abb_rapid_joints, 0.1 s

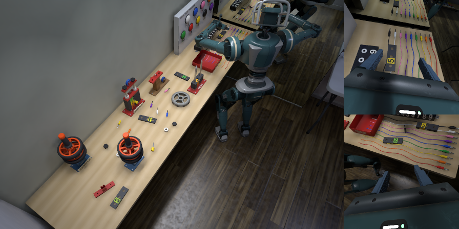R joints 77 77 -77 107 -59 64 -56, 439 -258 201, 14 66 -74, 98 -21 0, 66. L joints 69 31 -76 80 78 -36 172, 636 39 143, 51 -63 -59, -78 -63 0, 96. Torso joints 370. Base. Camera -1274 921 1521, 58 -11 -81, -20 -98 -1
T_ROB_R: MoveAbsJ [76.6,76.8,-76.6,106.7,-58.8,64.1,-56.2], vmax, fine, tool0;
T_ROB_R: g_MoveTo 65.9;
T_ROB_L: MoveAbsJ [69.3,31.2,-75.7,79.7,78.5,-36.3,171.8], vmax, fine, tool0;
T_ROB_L: g_MoveTo 96.0;
Set_torso [369.7];
Set_base [0.0,0.0,0.0];

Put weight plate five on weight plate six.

T_ROB_R: MoveAbsJ [76.7,76.8,-76.6,106.6,-58.6,64.2,-56.3], vmax, fine, tool0;
T_ROB_L: MoveAbsJ [60.3,24.3,-63.8,74.1,66.1,-38.8,173.3], vmax, fine, tool0;
Set_base [-0.1,-0.1,0.0];
